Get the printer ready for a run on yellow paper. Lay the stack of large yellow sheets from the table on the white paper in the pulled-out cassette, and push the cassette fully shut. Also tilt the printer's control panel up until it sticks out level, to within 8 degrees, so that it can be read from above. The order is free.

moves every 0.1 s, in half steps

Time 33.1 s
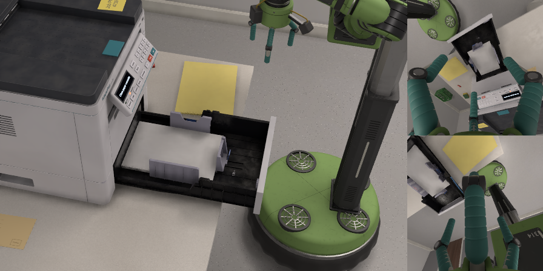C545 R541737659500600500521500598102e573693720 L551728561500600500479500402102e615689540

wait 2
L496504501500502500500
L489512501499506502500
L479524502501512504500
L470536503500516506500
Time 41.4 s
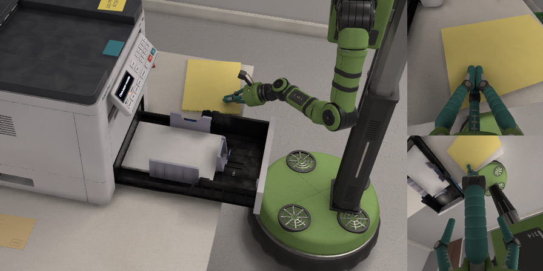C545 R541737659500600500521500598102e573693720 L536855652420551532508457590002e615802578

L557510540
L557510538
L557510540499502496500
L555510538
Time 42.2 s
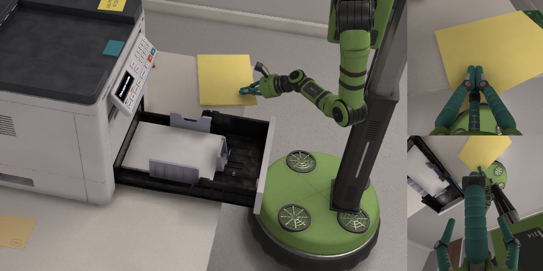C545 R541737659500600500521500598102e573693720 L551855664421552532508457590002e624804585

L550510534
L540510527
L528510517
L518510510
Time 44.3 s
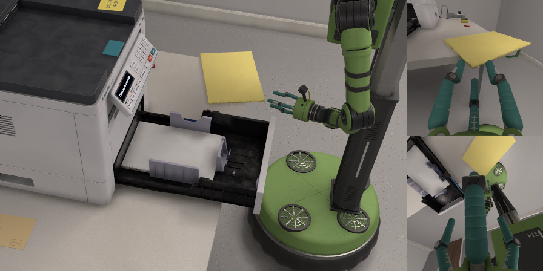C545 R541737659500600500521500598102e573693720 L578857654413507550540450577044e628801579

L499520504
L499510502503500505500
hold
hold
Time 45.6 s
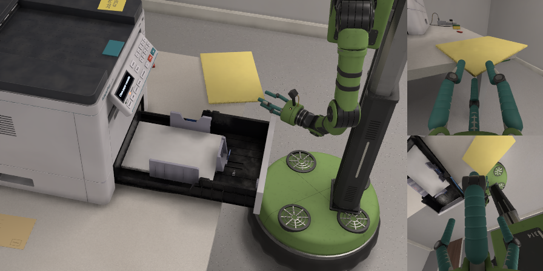C545 R541737659500600500521500598102e573693720 L569859658420500561552450569041e619803581

L458500521500542500500
L463502518500544500500
L466502517500542500500
L473502513500534500500
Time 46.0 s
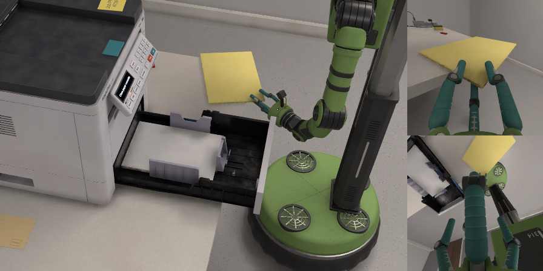C545 R541737659500600500521500598102e573693720 L563859661436500577567450555041e608802578

L481502509498524499500
L488502505498514499500
hold
hold
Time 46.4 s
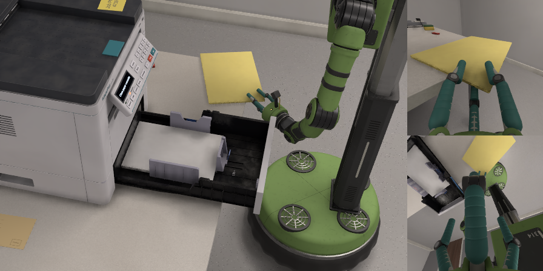C545 R541737659500600500521500598102e573693720 L561859661443500582571450550041e602800577

L500500500500502500460
hold
hold
hold
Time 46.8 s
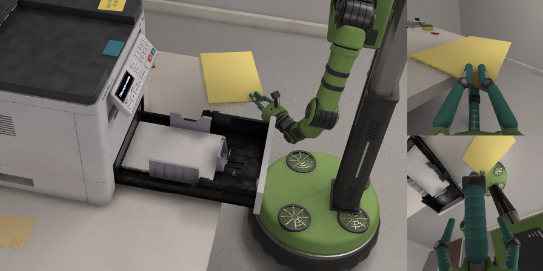C545 R541737659500600500521500598102e573693720 L561859661443500582571450549013e601800577

hold
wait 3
L502484501
L502464501
L500428500
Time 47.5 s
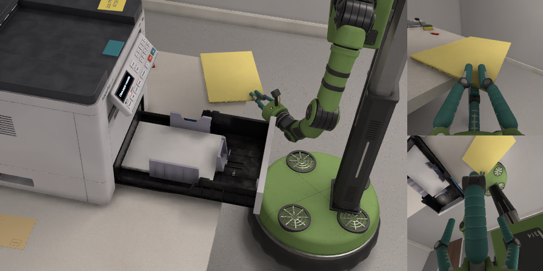C545 R541737659500600500521500598102e573693720 L561857662443502582571450550013e602800575

L498396499
L498368499
L501352498507498504500
L504348489507494504500
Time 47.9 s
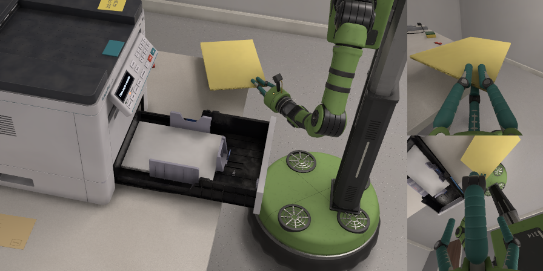C545 R541737659500600500521500598102e573693720 L561838661443504582570450551013e603793562

L504352474506488502500
L508370446504476499500
L510392419503466497500
L509416402502458494500
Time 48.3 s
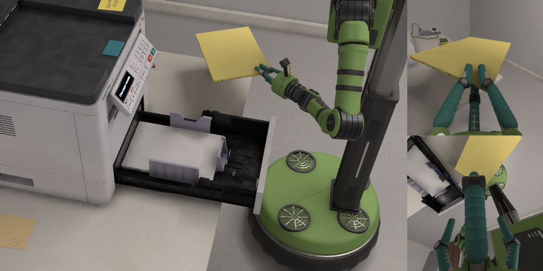C545 R541737659500600500521500598102e573693720 L562819652433506574561449560013e611785551

L504434397500454494500
L497450399500452494500
L489462400500452494500
L480472402500452494500
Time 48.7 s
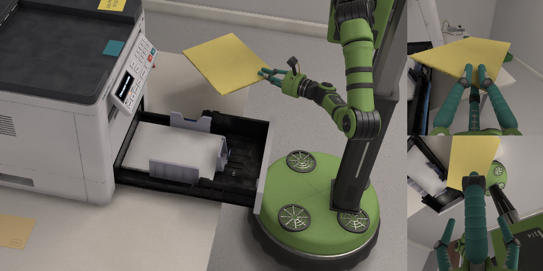C545 R541737659500600500521500598102e573693720 L562812636416512554540447574013e620777543

L472476406500452492500
L464480407502452492500
L456482411502452492500
L445484412502452494500
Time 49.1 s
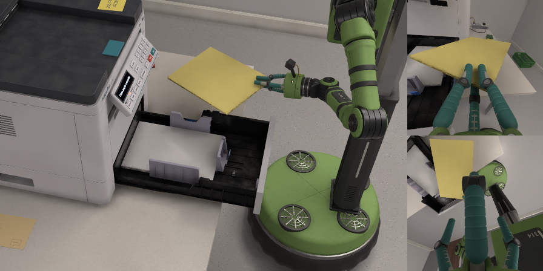C545 R541737659500600500521500598102e573693720 L556809622406518530516445582013e623773541

L438486416502452492500
L429486418504452495500
L423488418504452493500
L416488418504452495500e476524516
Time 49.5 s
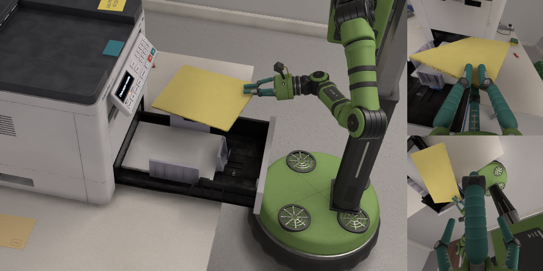C545 R541737659500600500521500598102e573693720 L545808609403524505490444583013e622775542

L412490419504452493500
L409492420506452495500
L412494425506456495500
L427496438504464499500
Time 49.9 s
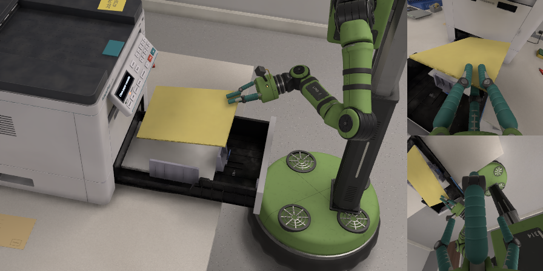C545 R541737659500600500521500598102e573693720 L531807596407530481466444575013e617780545

L447496455502474501500
L470496474
hold
hold
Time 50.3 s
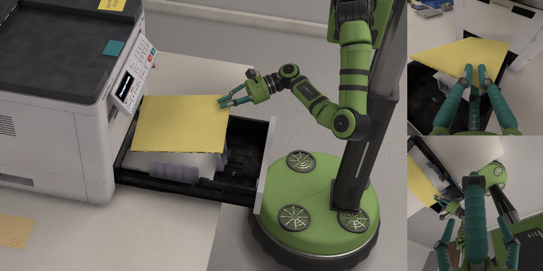C545 R541737659500600500521500598102e573693720 L526807592409531473459443572013e614782548

hold
hold
L498504499498498506500
L496514501
L491532501498500508500
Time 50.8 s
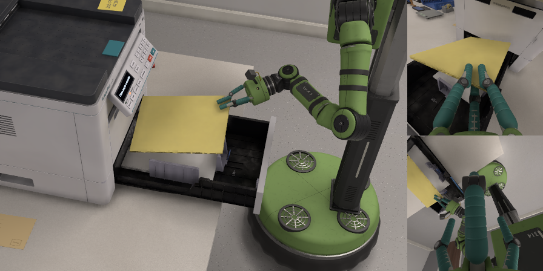C545 R541737659500600500521500598102e573693720 L526808592409530472460443572013e614783548

L487548502
L485556502498500506500
L485558500
L488554498499500504500
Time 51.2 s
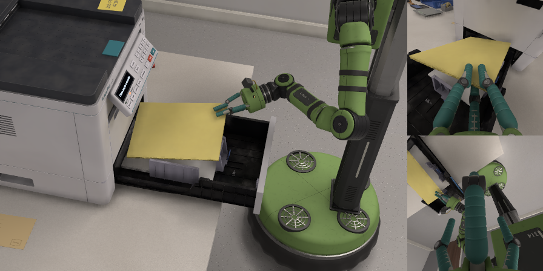C545 R541737659500600500521500598102e573693720 L523817592408528472460443572013e615786551

L489546496497500503500
L489536496489502501500
L488522498484504499500
L489516501478504497500
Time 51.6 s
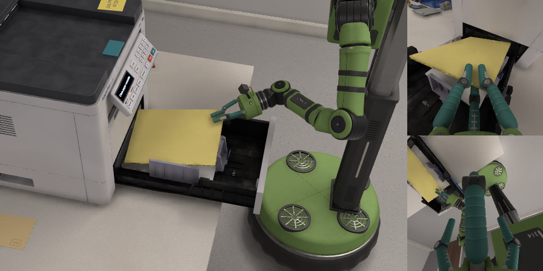C545 R541737659500600500521500598102e573693720 L521823592408528472461447575013e614788553

L488514505474504496500
L488516505471504498500
L488516505471506498500
L489514503475506499500
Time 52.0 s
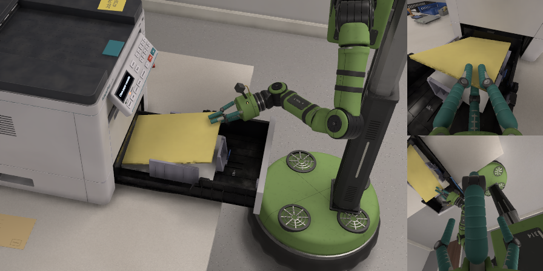C545 R541737659500600500521500598102e573693720 L520825593408527472462459583013e612789555

L491512501480504498500
L493506502
hold
hold
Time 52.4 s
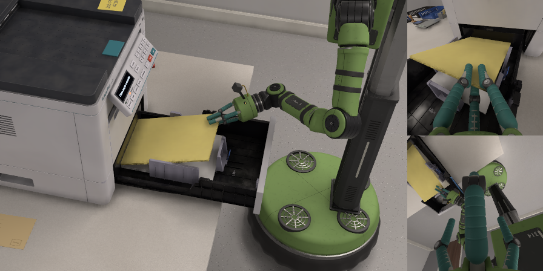C545 R541737659500600500521500598102e573693720 L518827593408527471463465586013e611790556

hold
hold
L501498498499500502510
L501498498502498501516
L501504496507496496500
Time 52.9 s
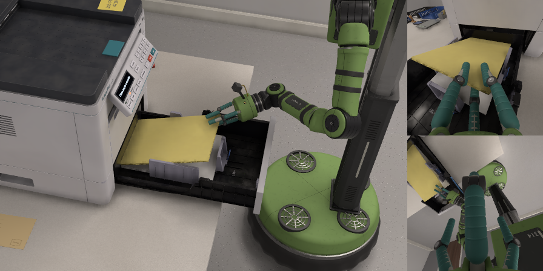C545 R541737659500600500521500598102e573693720 L518826593408527471463465586030e611790556

L503516497516494488509
L506524495522494484500
L506528495527494481505
L506530495525494478500
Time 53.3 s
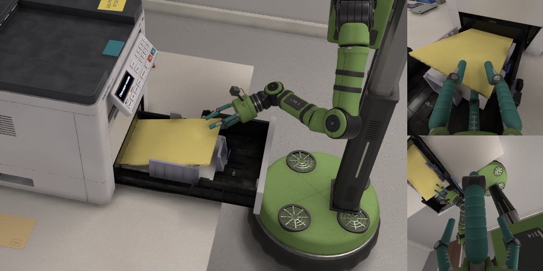C545 R541737659500600500521500598102e573693720 L519830592412538472457459580039e611789555

L505530497524494476504
L507532498519496472500
L508534500516498469500
L514534502512500468500
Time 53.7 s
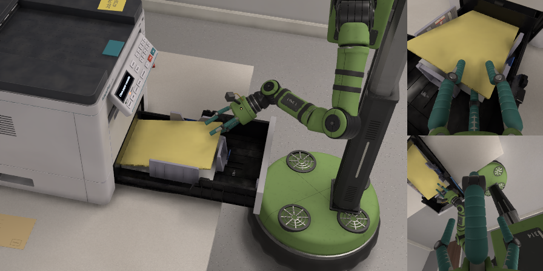C545 R541737659500600500521500598102e573693720 L520835592418551474450457575044e610788554

L520532504510500467500
L526528504509500471500
L528524504508500475500
L529516507506500481500
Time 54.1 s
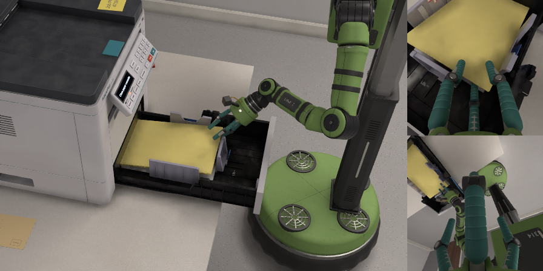C545 R541737659500600500521500598102e573693720 L524840592428566477443463573044e608787553

L529510509505500485500
L527500508
L527492506
L527472506
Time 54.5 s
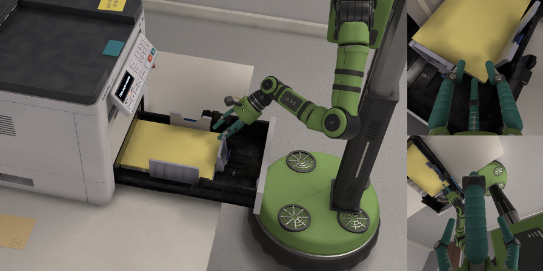C545 R541737659500600500521500598102e573693720 L528840594432570479441464572043e609786552

L529456507
L537440509499498502500
L550432509498498508487
L578440511492496519500
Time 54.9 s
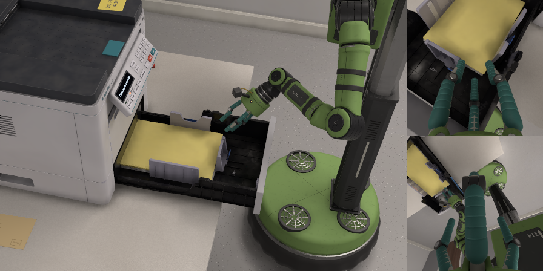C545 R541737659500600500521500598102e573693720 L534831595431569478441464572040e610784549

L606450509489492530475
L627462509486490538500
L631466511488490540496e596502513
L610472511489492534500
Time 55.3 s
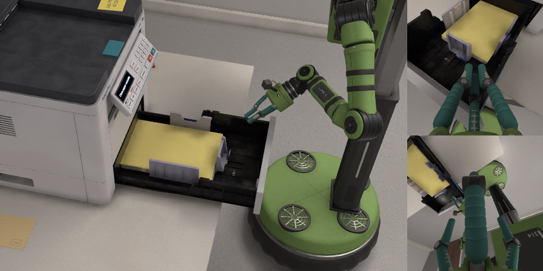C545 R541737659500600500521500598102e573693720 L552825596421553471445458572014e623783549

L583480509492494527500
L548488506
hold
hold
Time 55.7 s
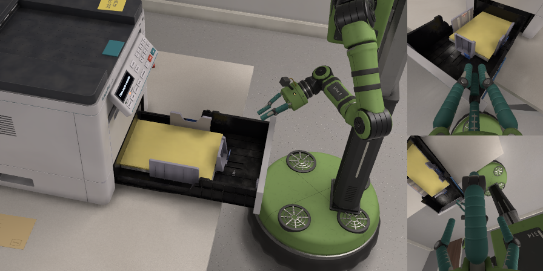C545 R541737659500600500521500598102e573693720 L560823597417545468448455572014e630783551

hold
hold
L513502491497500503500
L529506480496498505500
L558512459495498511500
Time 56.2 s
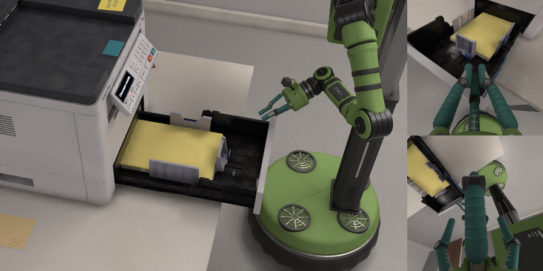C545 R541737659500600500521500598102e573693720 L562823596416544467448455573014e632783550

L582518444493496517500
L594530432492496520500
L591542429492496520500
L560560439
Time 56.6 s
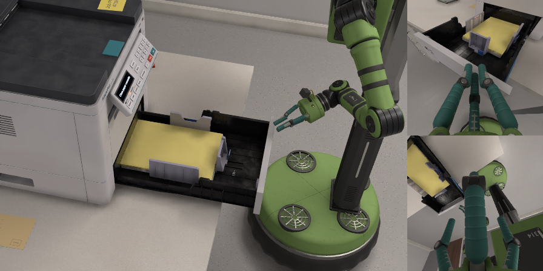C545 R541737659500600500521500598102e573693720 L575827587413534464451453573014e637776546

L527572452
L495570467
L479560479
L469538491
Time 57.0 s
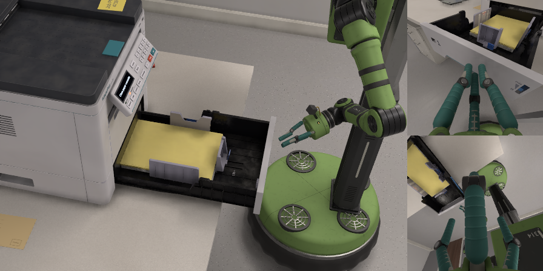C545 R541737659500600500521500598102e573693720 L577837580412531463452453574014e638777547

L469520499500500500500
L469508505e480512504
L471502506
L462500507
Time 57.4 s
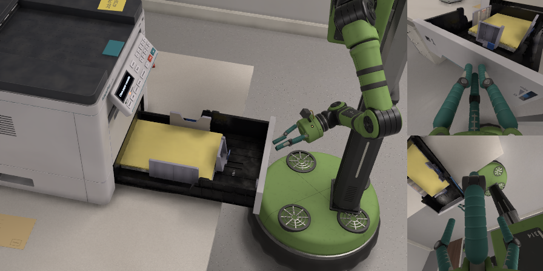C545 R541736659500600500521500598102e573693720 L573840581412530463452452574014e635779548

L449500509
L429500514
L411500519501504498500
L391500521501508496500
